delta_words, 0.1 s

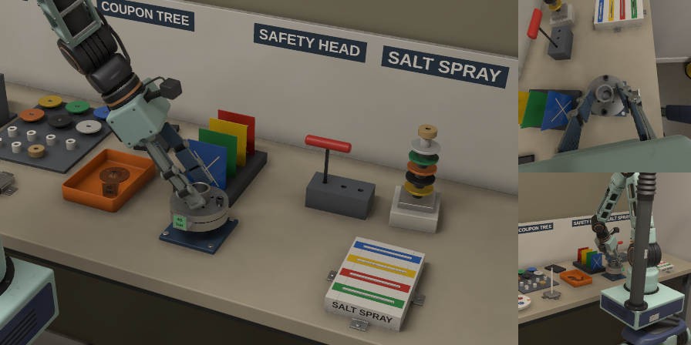R -81 684 1085, 57 82 -6, -12 1 -99, 54. Base. Camera 775, 2 52 86, 100 -3 0

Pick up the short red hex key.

R right 0 tipaway 0 open 2 B500500500
